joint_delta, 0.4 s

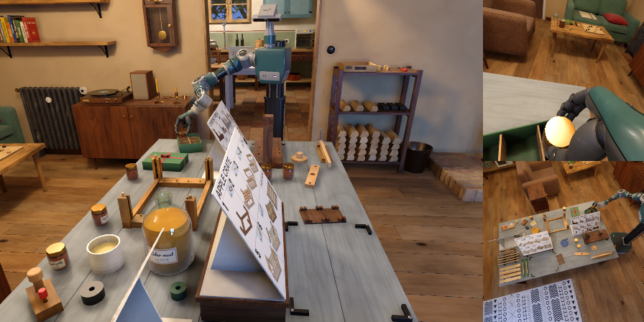R joints 49 47 -61 89 20 -92 133, 619 -336 73, 41 0 -91, 1 -100 0, 42, tips 15 18 124, 24 75 126, 6 75 125, -10 43 56, -22 42 51. Torso joints 688. Base. Camera 2114 659 656, -85 -36 -40, -38 92 -1

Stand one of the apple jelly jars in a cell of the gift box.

R500500501500501501500508t500496500i500505500m500505500r500500500l501499501 B500500500
